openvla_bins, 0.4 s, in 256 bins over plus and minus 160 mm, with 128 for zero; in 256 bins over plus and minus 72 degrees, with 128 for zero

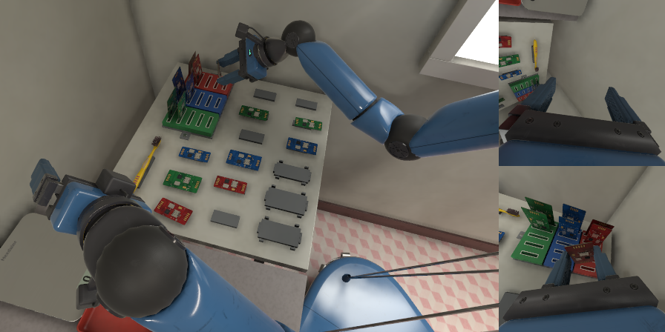R -69 -250 815, -80 15 58, -4 -98 20, 43. L -233 25 428, -63 -29 72, -63 -34 -69, 94. Base. Camera 653, 6 -54 -84

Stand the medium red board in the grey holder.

103 102 146 94 129 154 96 128 128 128 128 128 128 254 128 128 128
